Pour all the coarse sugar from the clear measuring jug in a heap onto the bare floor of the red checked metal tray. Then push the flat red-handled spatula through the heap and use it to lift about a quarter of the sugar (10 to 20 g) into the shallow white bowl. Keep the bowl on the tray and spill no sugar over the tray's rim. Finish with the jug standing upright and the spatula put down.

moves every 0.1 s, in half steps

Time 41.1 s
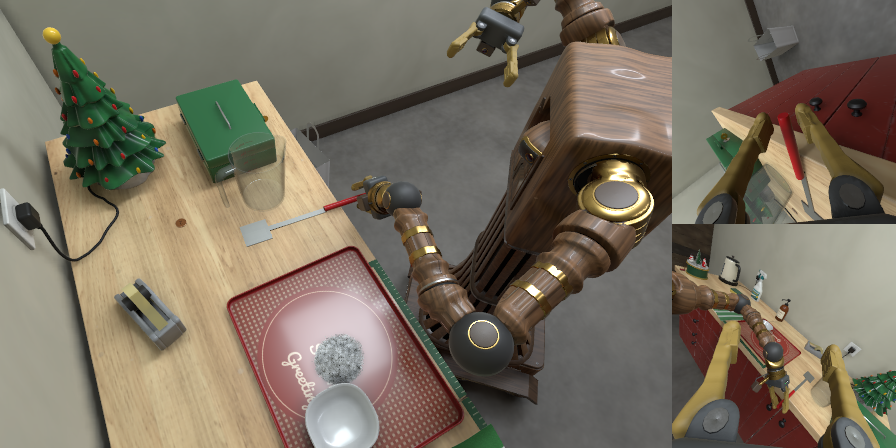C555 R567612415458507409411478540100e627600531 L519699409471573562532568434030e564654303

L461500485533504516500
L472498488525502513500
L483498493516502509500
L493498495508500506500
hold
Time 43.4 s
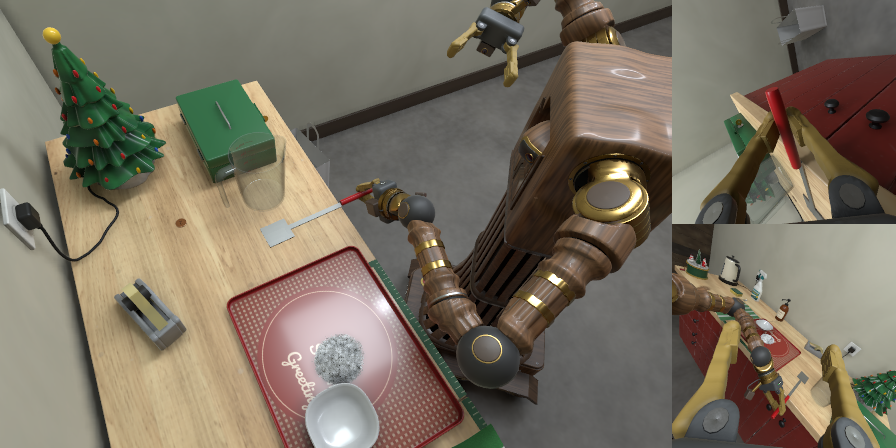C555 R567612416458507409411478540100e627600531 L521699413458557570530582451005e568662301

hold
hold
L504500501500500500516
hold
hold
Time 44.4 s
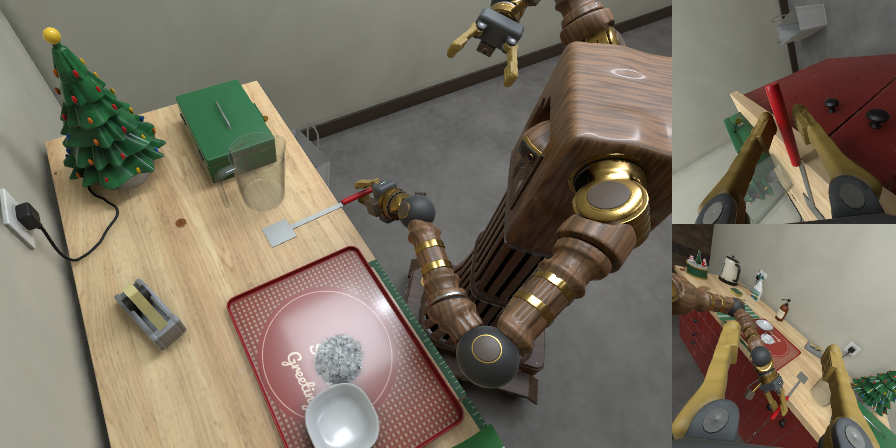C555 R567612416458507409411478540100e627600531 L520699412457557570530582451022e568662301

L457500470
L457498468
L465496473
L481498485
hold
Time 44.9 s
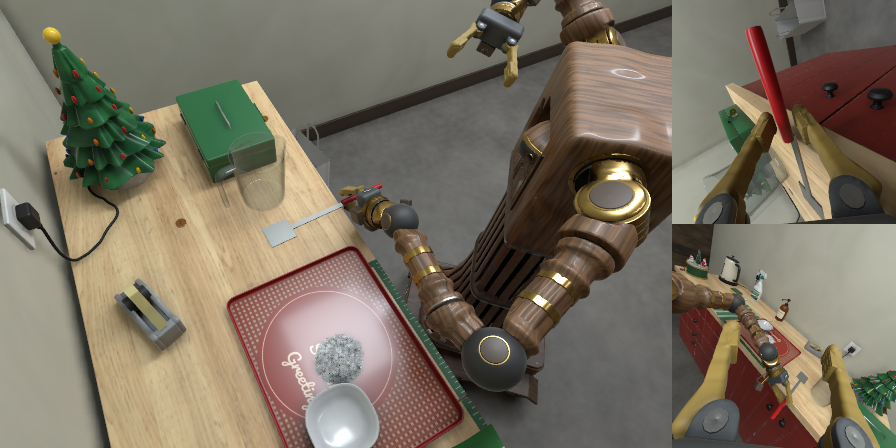C555 R567612416458507409411478540100e627600531 L512699407457557570530582451022e569658298

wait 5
L506500502
hold
hold
hold
L504500501500500500478
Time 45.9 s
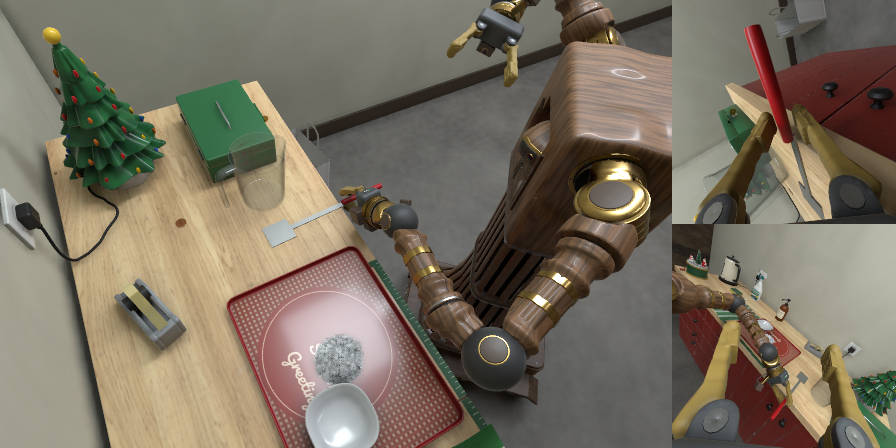C555 R567612416458507409411478540100e627600531 L512699407457557570530582451022e569658299

hold
hold
hold
hold
hold
L506490499e487508515
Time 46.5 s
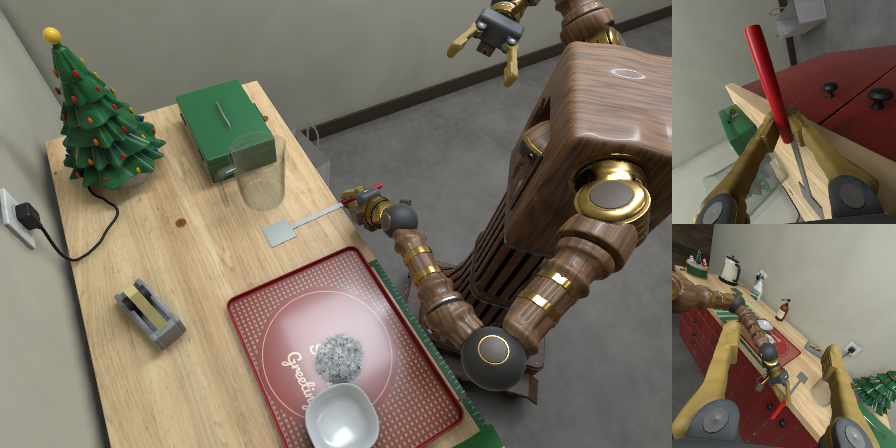C555 R567612416458507409411478540100e627600531 L512699407457558570530582451006e569658299

L506478499e487504515
R504496498 L504456501
L506438502500498500500
L509426504503488499500
L514428507504474498500
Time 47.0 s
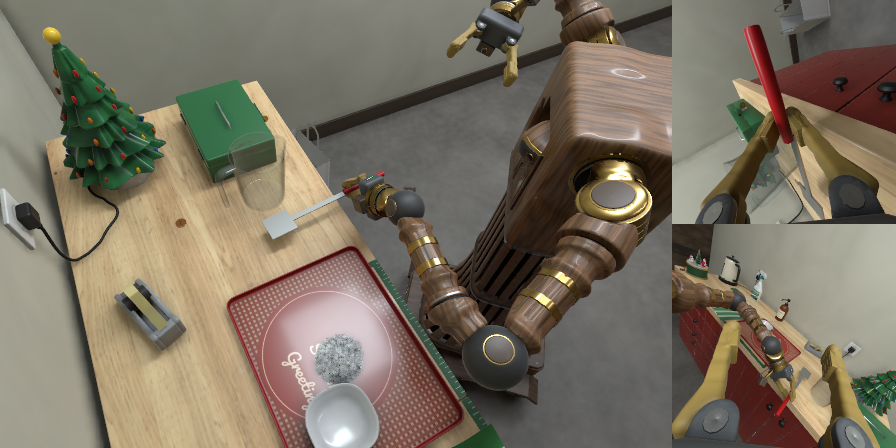C555 R566612416458507409411478540100e627600531 L512687407455557568533582453006e568655298

L518444510507464497500
L513460509508460496500
L509474504508458496500e469528544
L507480500508458496500e469530549
L505482496508458496500
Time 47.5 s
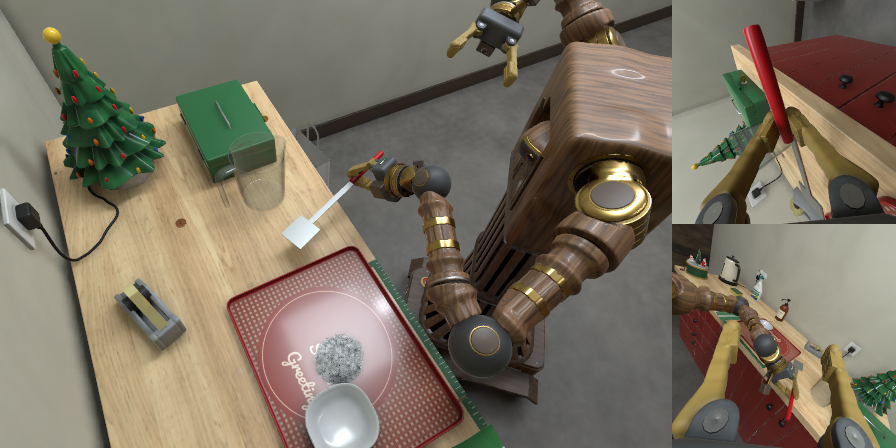C555 R566612416458507409411478540100e627600531 L514680408439556556547583469006e564657303

L501484491508458496500
L497486486508458496500
L495486482508458496500
L494492477508458496500
L494498474508458496500e481522538
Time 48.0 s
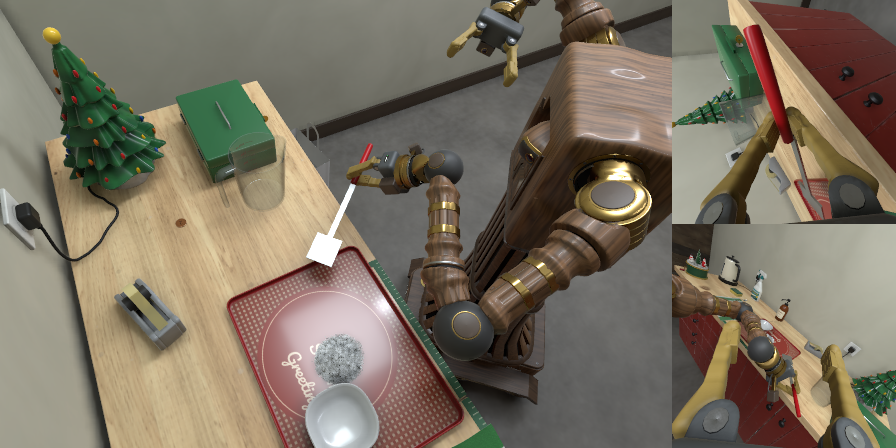C555 R567612416458507409411478540100e627600531 L513677405424556534557582494006e560660310

L493512471508462496500e488526531
L494524474505470496500e495528525
L496536481503480499500
L501544488501488498500
L502542494
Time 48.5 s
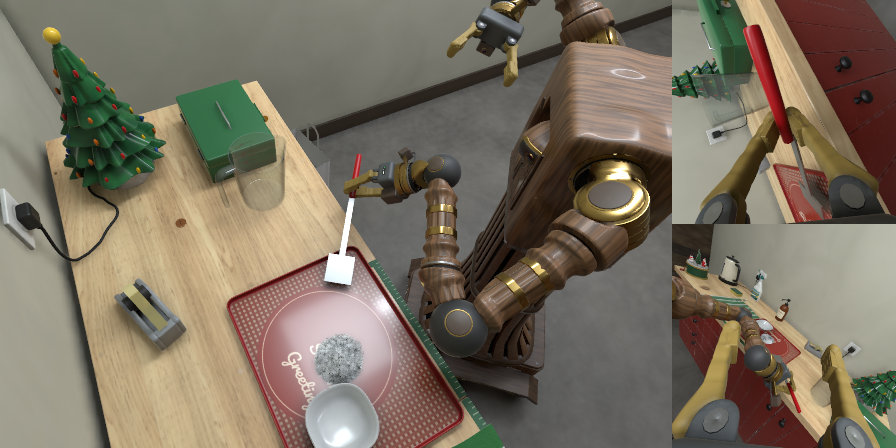C555 R567612416458507409411478540100e627600531 L511684400420556522559580508006e559665313

L502532497
L503518499
hold
hold
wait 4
L503496499
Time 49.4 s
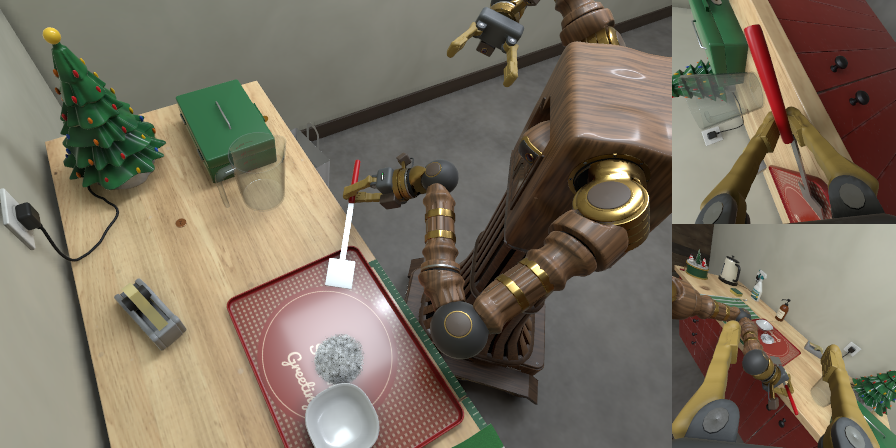C555 R567612416458507409411478540100e627600531 L511688400420557521559580508005e560667313

hold
hold
hold
L492498424502494501500
L478502341500484500500e575456384
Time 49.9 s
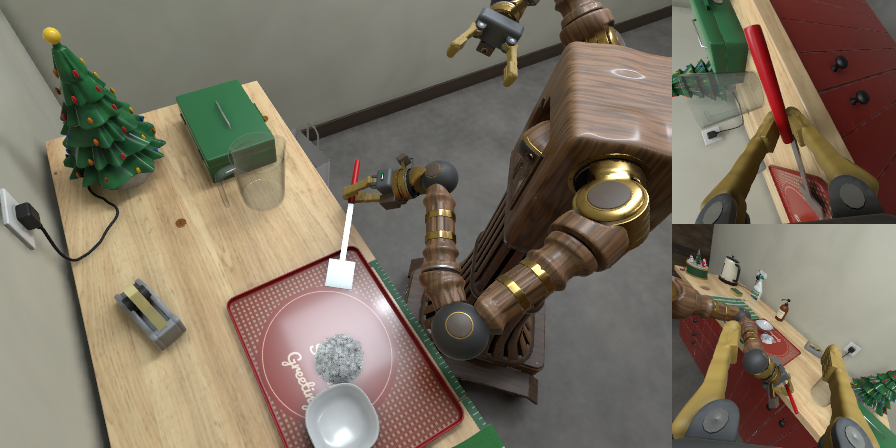C555 R566612416458507409411478540100e627600531 L510688397420556521559580508005e562666310

L457510249494472501500e623424344
L449516219490466500500e633410364
L462512288490472500500
L483504391
L496500471494494501500
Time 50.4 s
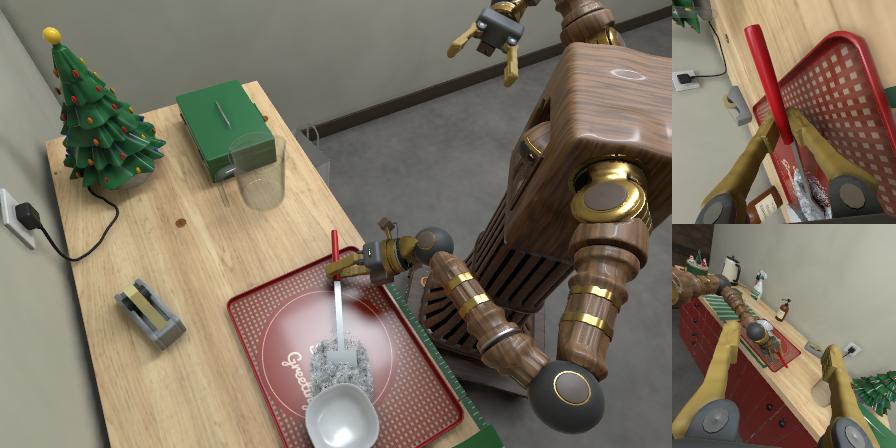C555 R567612415458507409411478540100e627600531 L502690351418557504557581516005e588648283

L500498500493498500500
L503496507487500501500
L503492509483500500500
L503482514483500500500
L503472514484500499500
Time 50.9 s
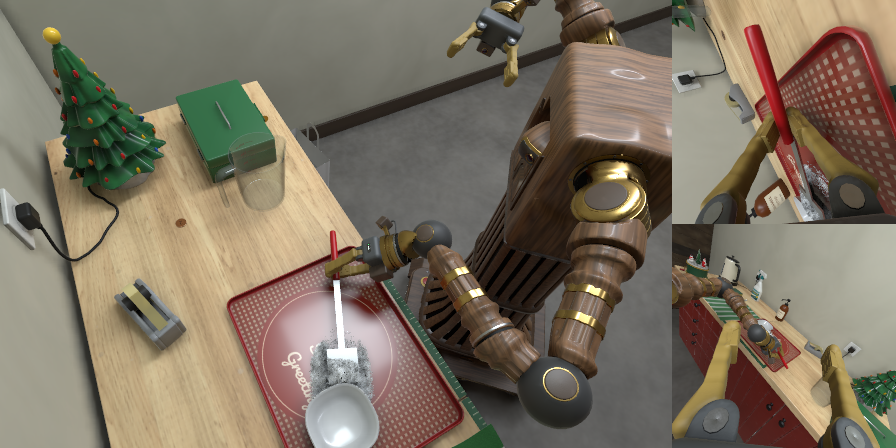C555 R567612416458507409411478540100e627600531 L502689352418557497557582509005e584650285

L502470511488500499500
L503474507493500500500
hold
hold
hold
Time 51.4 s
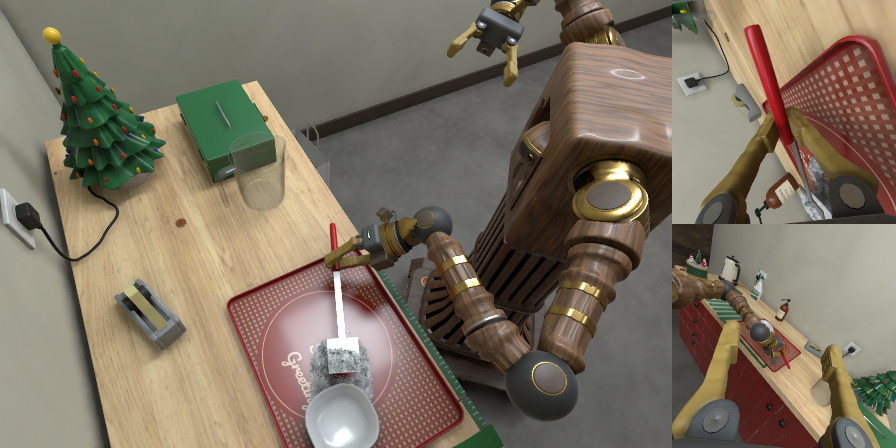C555 R567612416458507409411478540100e627600531 L501685354418557494557582504005e581651287

L504498498
hold
hold
L504498498
hold
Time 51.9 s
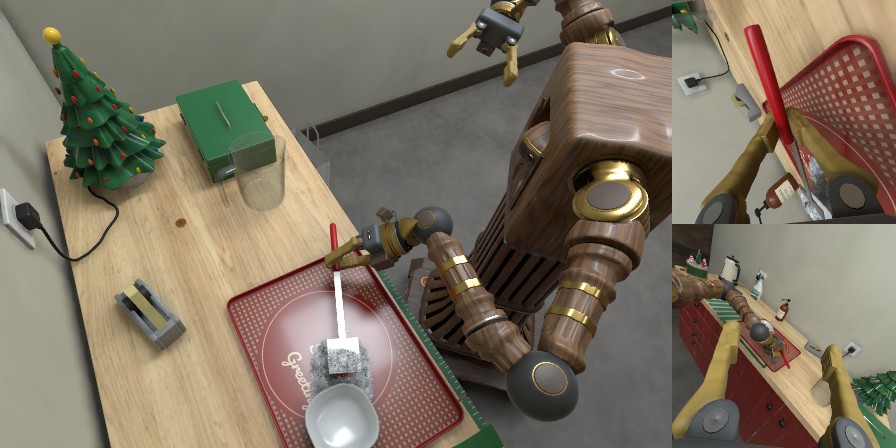C555 R566612416458507409411478540100e627600531 L502685354418557494557582504005e581651287

hold
L502498497
hold
hold
hold
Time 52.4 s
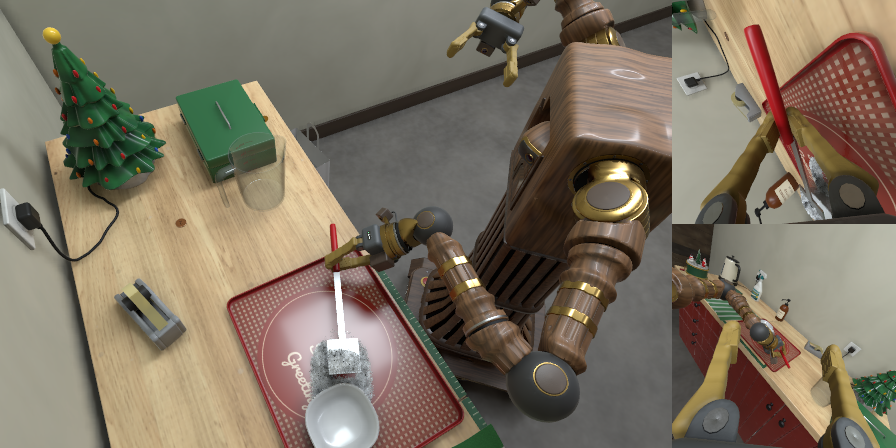C555 R566612416458507409411478540100e627600531 L501685353418557494557582504005e581650287

hold
L506498492
L508498481500502500500
L515500461500506500500
L518500442500508500500
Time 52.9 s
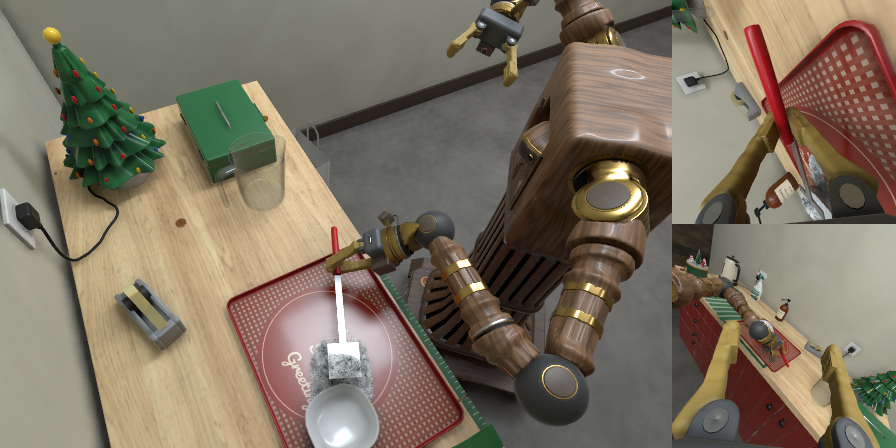C555 R566612416458507409411478540100e627600531 L502685351418557495557582503005e585648284

L523496421503512499500
L524490412507512500500
L522474426517510500500
L516456448526508501500
L509446472533504501500e535472492
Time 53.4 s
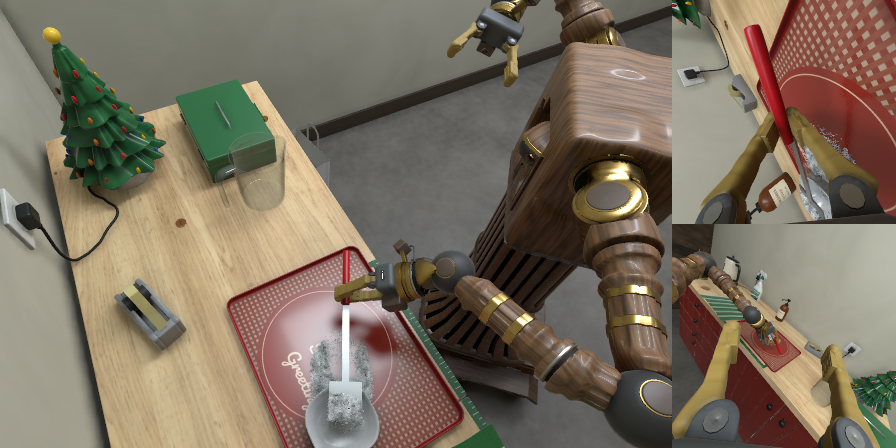C555 R567612415458507409411478539100e627600531 L506681335418557508558581507005e606634276

L505444482536502501500e518478498
L505444486536500501500
L505446486536500501500
L503446485534500500500
L502450480534500500500
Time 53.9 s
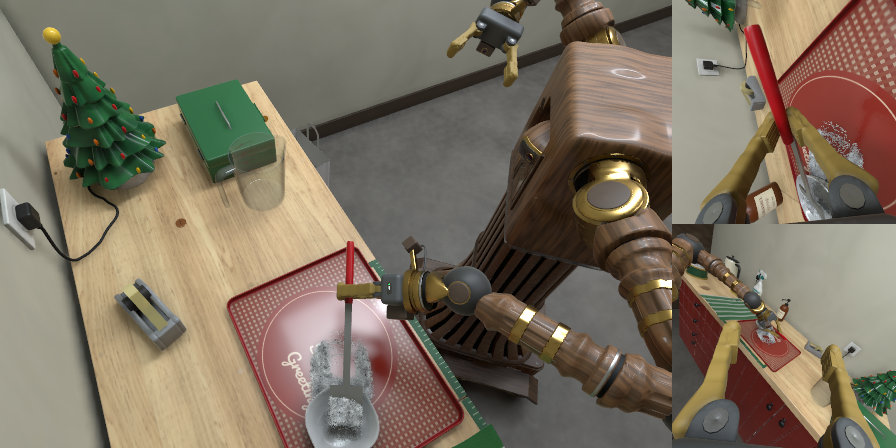C555 R567612416458507409411478540100e627600531 L507669331419553524558576529005e617627275

L502452477534500500500
L504454473533500501500
L504458473530500502500e491488503
L504464473526500501500
L503474478519500501500
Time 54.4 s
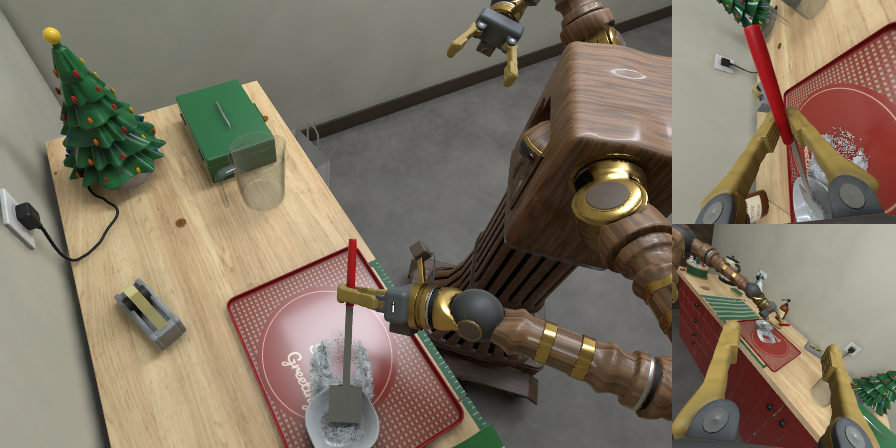C555 R567612416458507409411478540100e627600531 L507659326419545536558566547005e624621276

L504482483514500500500
L505490489
hold
hold
hold
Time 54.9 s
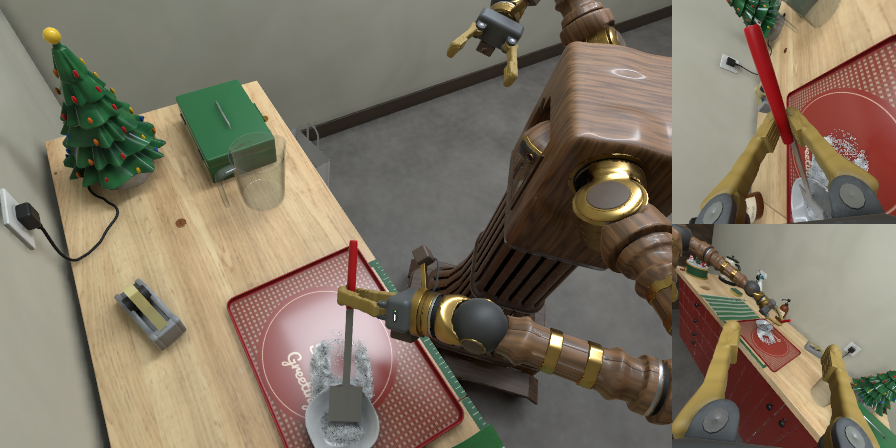C555 R567612416458507409411478540100e627600531 L507657325418542539558563552005e626621276

hold
L504498501497500501500
L504498508493500500500
L505498518483502500500
L503502531476502500500e441516498
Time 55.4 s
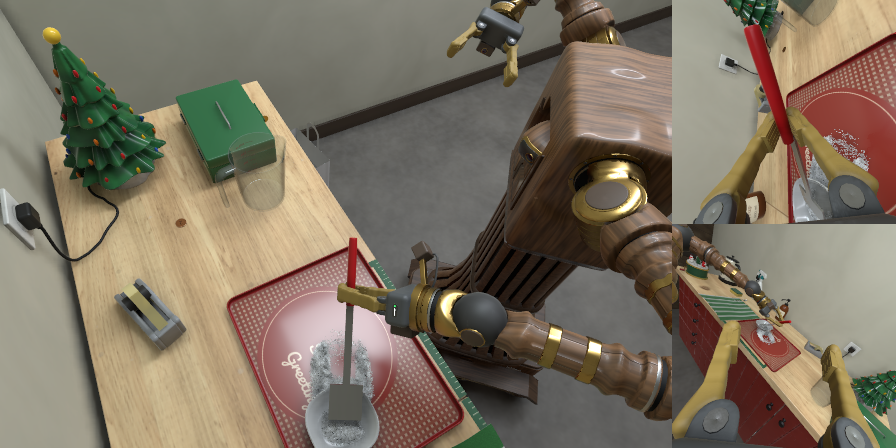C555 R567612416458507409411478540100e627600531 L507657326418544538558565550005e625620276

L499508558471502499500e415544497
L495516584470500501500e385580498
L490520605472500502500e360610502
L486520615475500505500
L486524619479502502500
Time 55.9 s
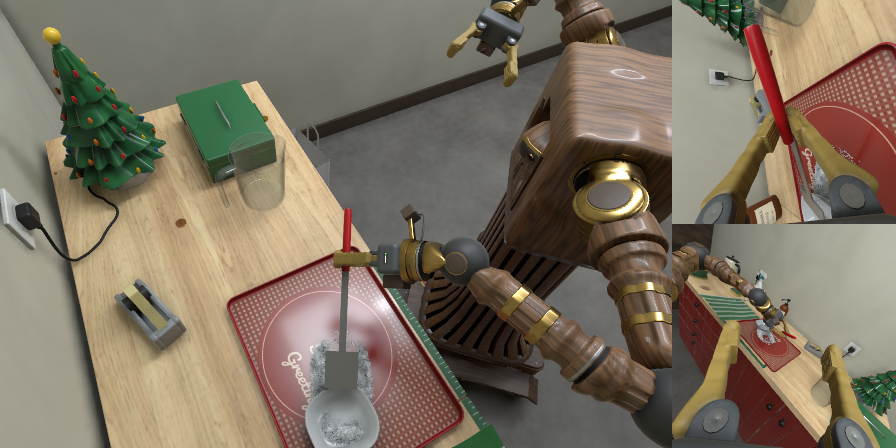C555 R567612415458507410411478540100e627600531 L505662346419552528558574533005e607633276

L486528622482500502500
L487530620483500500500
L487532620484500501500
L487532617484502501500e360582615
L489534614484502501500
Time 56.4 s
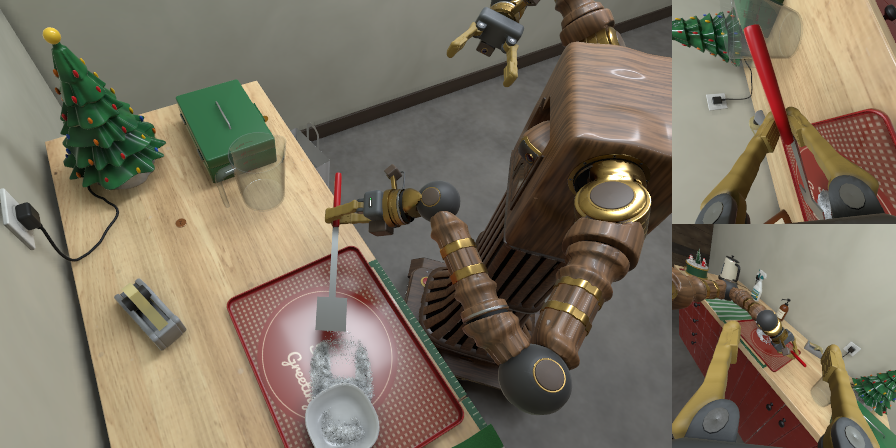C555 R566612416458507410411478540100e627600531 L501669373418554521558579522005e575650291

L490536602487502501500
L491538591490502500500
L493542573490502500500
L497546557
L499550536494500501500
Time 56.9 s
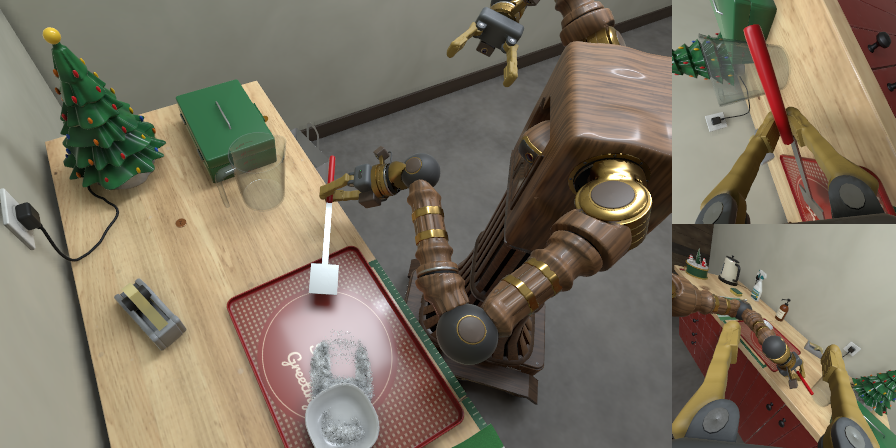C555 R566612416458507410411478540100e627600531 L498677391419555517558580515005e560660310

L501550520e489536534
L503542507e497532522
L504532501
L504518498
hold
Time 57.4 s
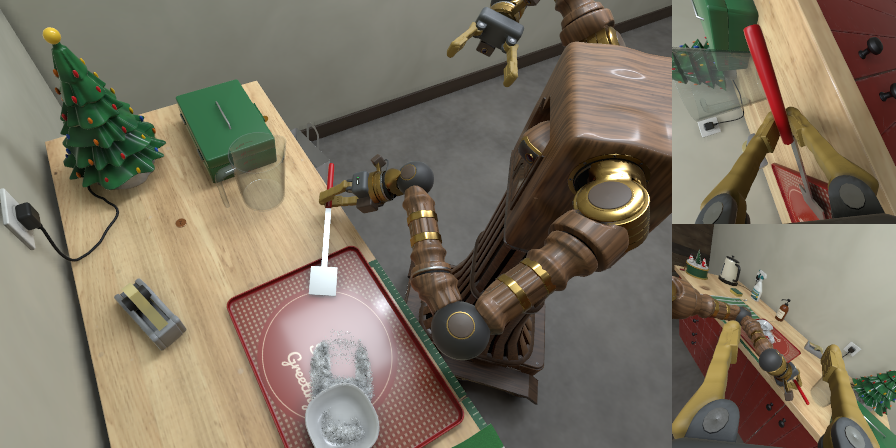C555 R567612416458507409411478540100e627600531 L498687395418555516558581514005e560665312

L503500499
hold
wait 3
L502496501
hold
hold
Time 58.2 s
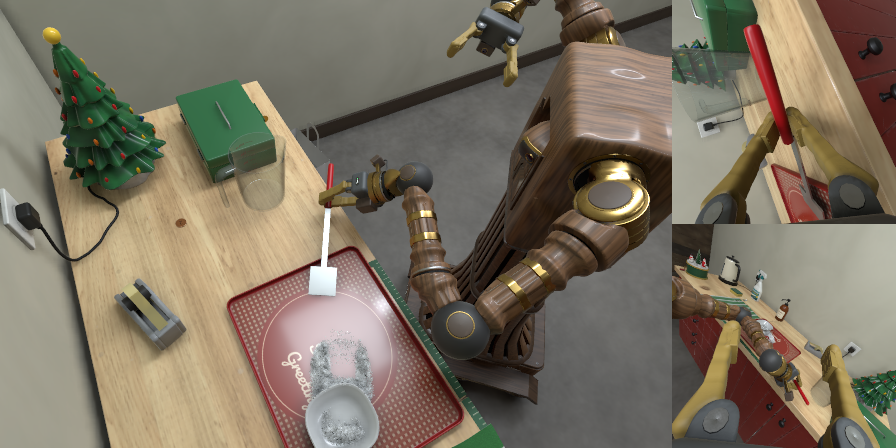C555 R567612416458507409411478540100e627600531 L497687395418556516558581514005e560665312

hold
L501498435500494500500
L495500363498486499500
L483510269496474499500e597446370
L473516226491468499500e617436374
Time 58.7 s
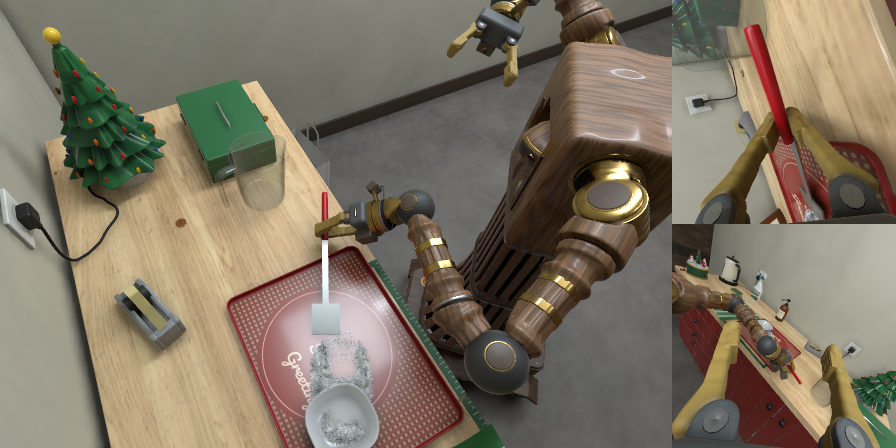C555 R567612416458507409411478540100e627600531 L496688375418556510557581517005e570659298

L481512289493474500500
L491502389496484499500
L501498471496494499500
L500498500493498500500
L502496508488500499500
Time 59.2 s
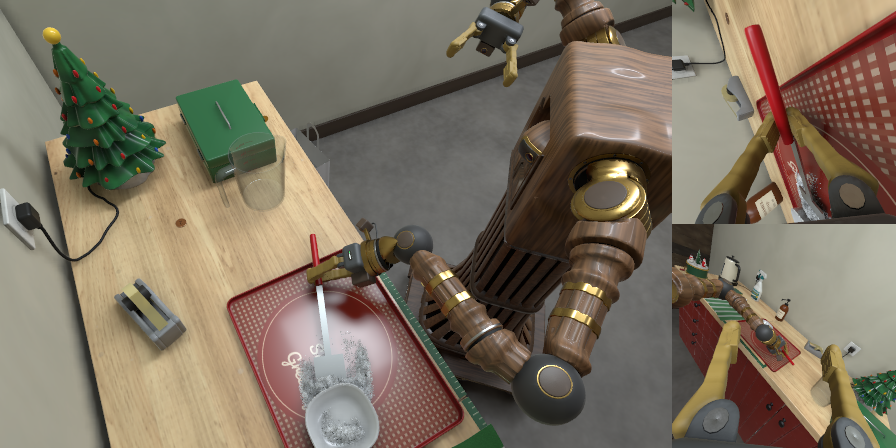C555 R566612416458507409411478540100e627600531 L493690348418557497555581520005e583651286

L502494511484500499500
L503486514481500496500
L501478513481500496500
L500474510487500498500
L503476507493500500500
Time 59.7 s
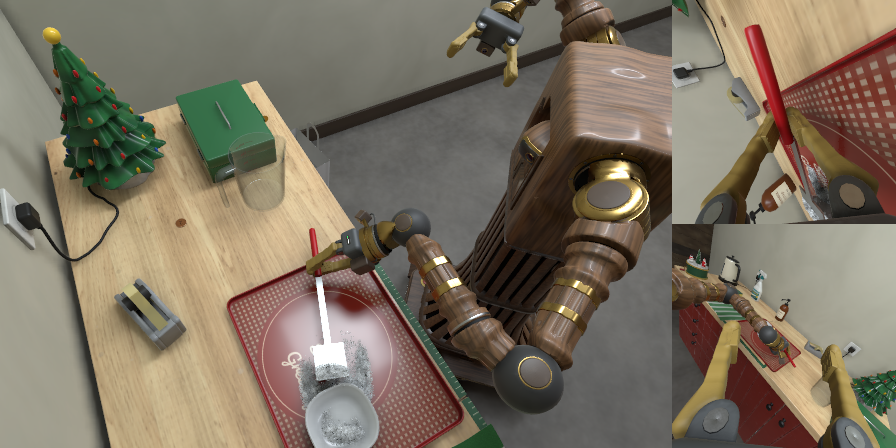C555 R566612416458507409411478540100e627600531 L492687351419558490557582510005e578653290

hold
L503492499
L503496499
hold
hold
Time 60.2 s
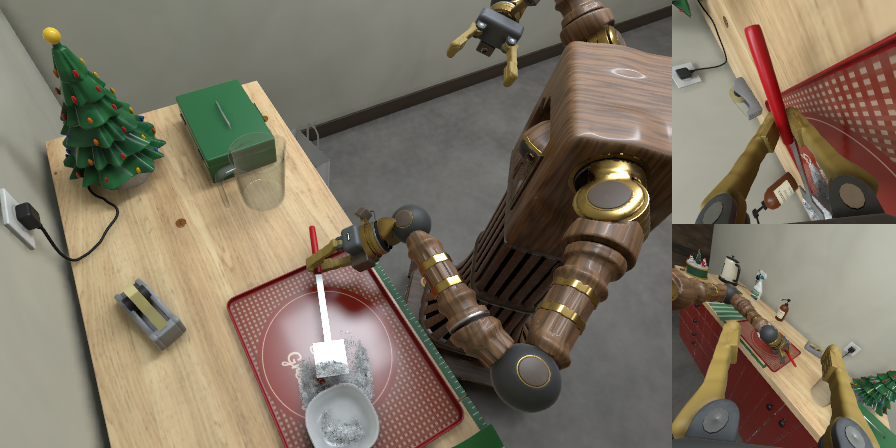C555 R566612416458507409411478540100e627600531 L492685352419557490557582509005e577653290

hold
hold
L507498493
L516498484500504500500
L528498466500510500500
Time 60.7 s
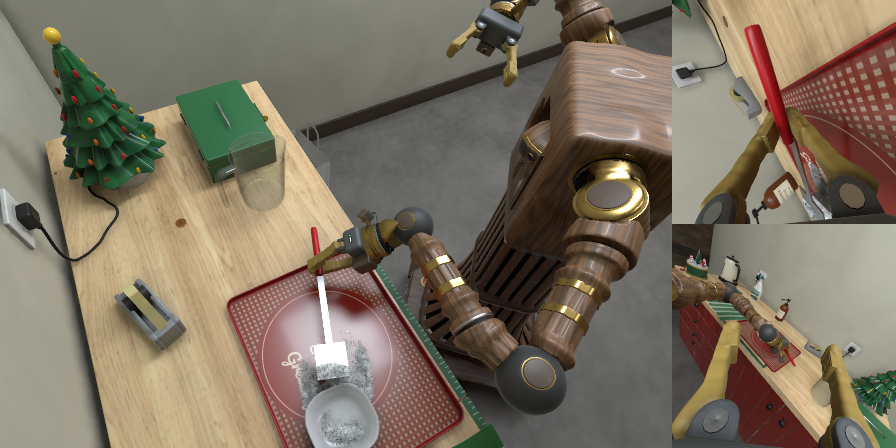C555 R566612416458507409411478540100e627600531 L494685350419557491557582508005e578652289

L541498451500514500500
L554498433500518500500
L561494426503520499500
L554478433514518500500
L543460449526514501500
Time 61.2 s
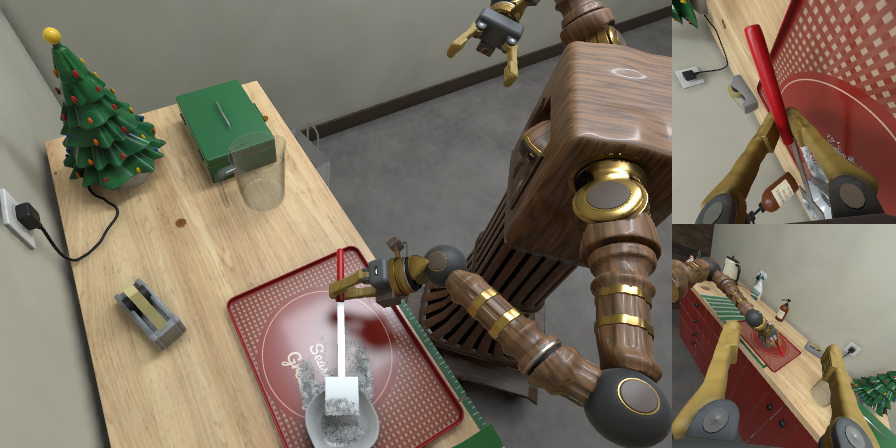C555 R567612415458507409411478539100e626600531 L504684337418557503557582503005e600638277

L526448469534508500500
L514442480536504501500
L506442487536502501500
L505444486536502501500
L503446482536500501500
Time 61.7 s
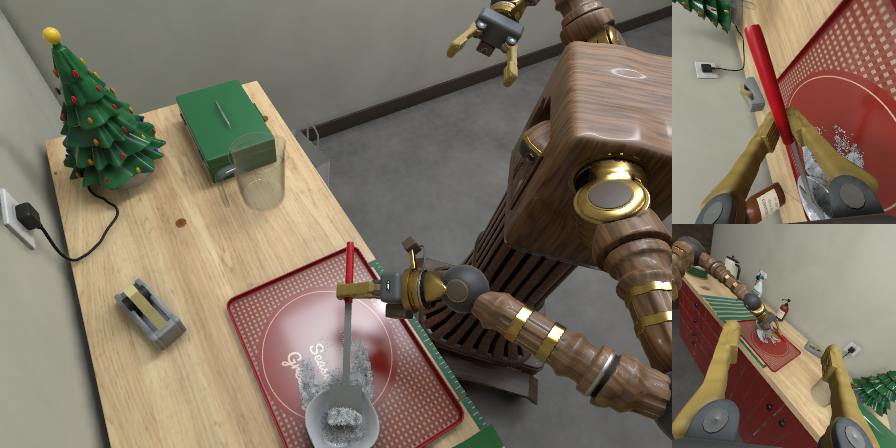C555 R566612416458507409411478540100e627600531 L507672333419554522558578524005e615629275

L502448480536500501500e502488501
L502450477536500501500
L503452475536500501500
L504456473533500501500
L505464472527500499500
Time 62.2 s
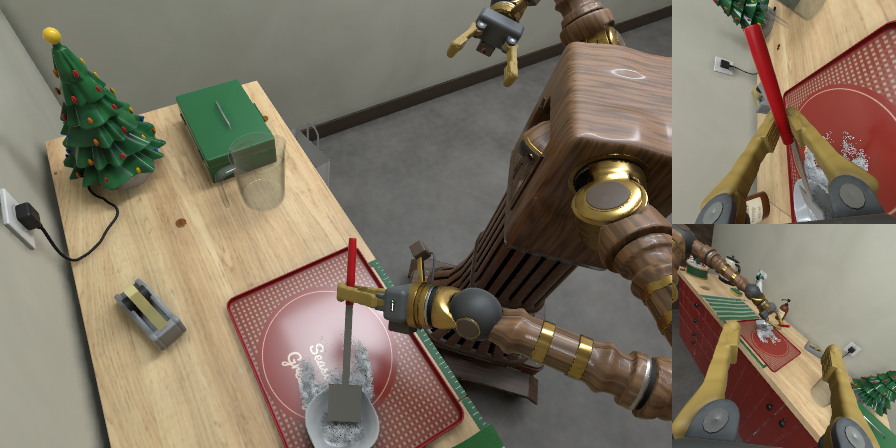C555 R567612416458507409411478540100e627600531 L507660327419545537558567546005e623622275

L504472476519500501500
L504480483513500502500
L505490489
hold
hold
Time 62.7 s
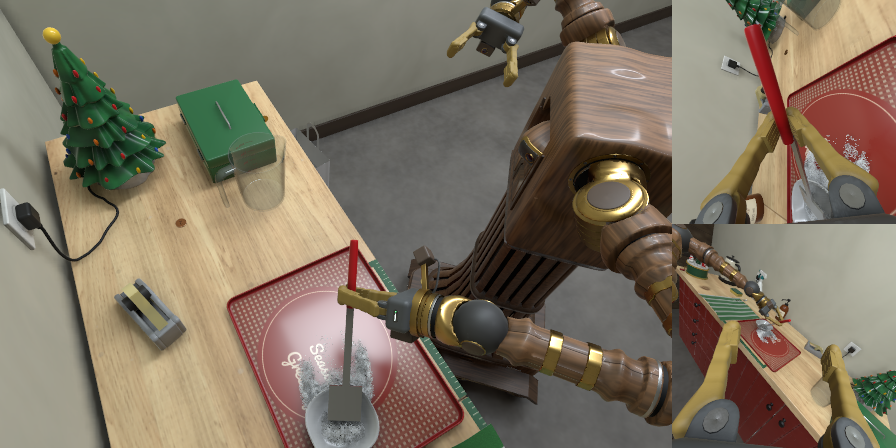C555 R566612416458507409411478540100e627600531 L507657325418541540557564552005e626622275

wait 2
L503496495
L504496498
L503498502496500499500
L504500512488502499500
L503500524480502498500
L502502543474506502500
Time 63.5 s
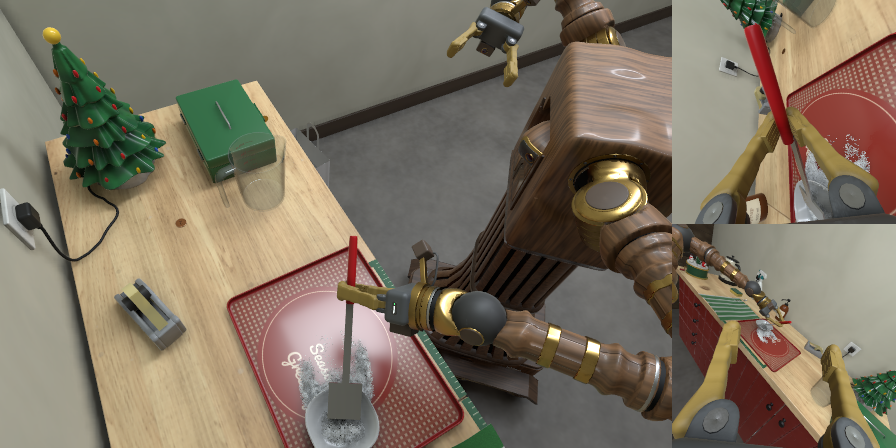C555 R567612416458507409411478540100e627600531 L507657327419543539558566549005e624621276

L497508564471516507500
L493514580472526509500
L489520590474534509500
L488524591479538510500
L487526589482540509500
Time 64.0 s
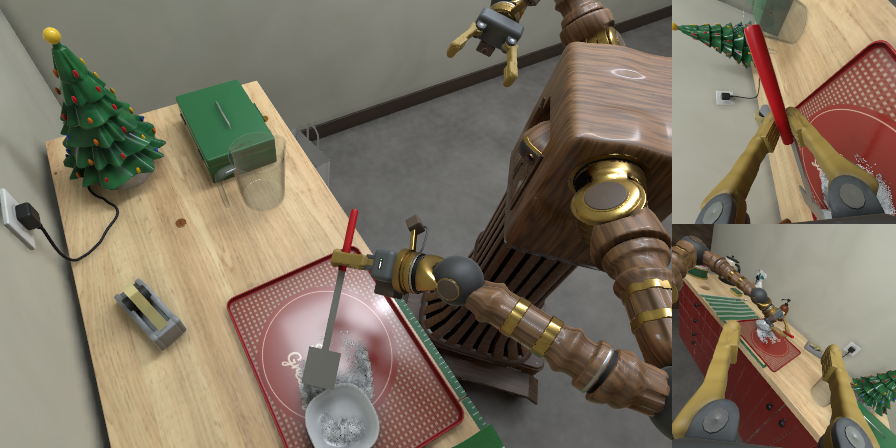C555 R566612416458507410411478540100e627600531 L504661345424548544561577520005e611628275

L486526583483540510500
L485526577484540509500
L483528571486542510500
L482528565486542510500
L479530558486542510500e405562542
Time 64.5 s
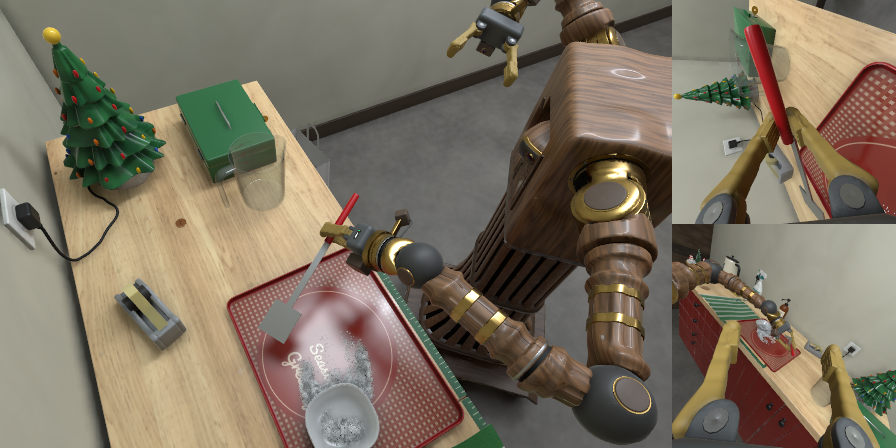C555 R567612416458507410411478540100e627600531 L499668363438550560557582491005e595640279

L477532555486542510500
L473532549486542510500
L469538544486542510500
L467542538486540510500
L467546530486536510500
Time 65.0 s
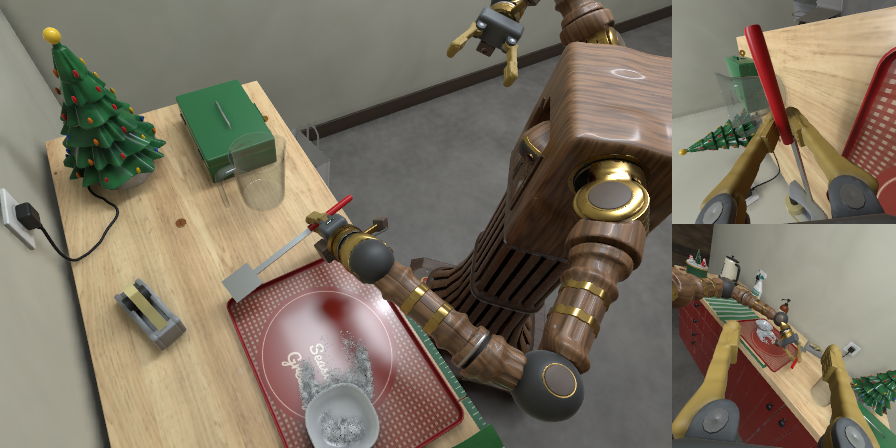C555 R566612416458507410411478540100e627600531 L492676374457553573544583465005e580649287

L471548524489530509500
L477550518491524506500
L485550511495516504500
L492548504496508502500
L498544499
